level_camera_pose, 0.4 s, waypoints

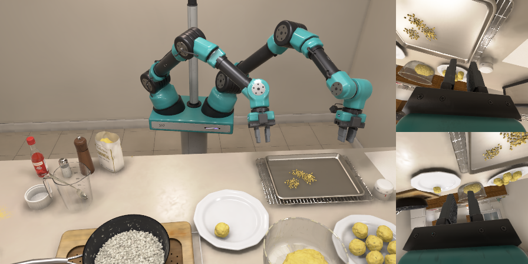R 241 752 995, 7 76 -65, 100 -5 5, 24. L 564 760 1010, -11 93 -35, 99 14 5, 24. Camera 926, 0 58 81, 100 1 0
R560688499507576435600495505024 L641690502489593465599514505024

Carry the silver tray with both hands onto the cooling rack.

R560687499507576435600495505024 L640689503489593465599514505024
